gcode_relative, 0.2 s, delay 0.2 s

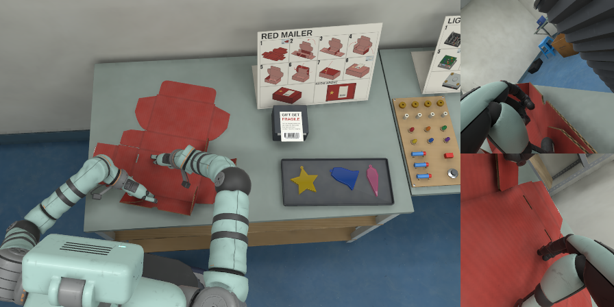R 508 55 12, 22 2 -98, 2 100 2, 81, tips 13 -10 103, 18 89 104, 4 90 105. L 360 84 45, -4 -27 -96, 15 95 -28, 30, tips 13 -10 91, 13 -68 91, 5 -37 62. Base. Camera 66 -250 1395, 35 7 -93, 20 -98 1

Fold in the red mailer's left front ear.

T1 G91 G1 X0.0 Y0.0 Z0.0 A0.0 B0.0 C0.0 S72.2
T2 G91 G1 X28.2 Y28.6 Z13.6 A0.0 B0.5 C8.7 S30.1
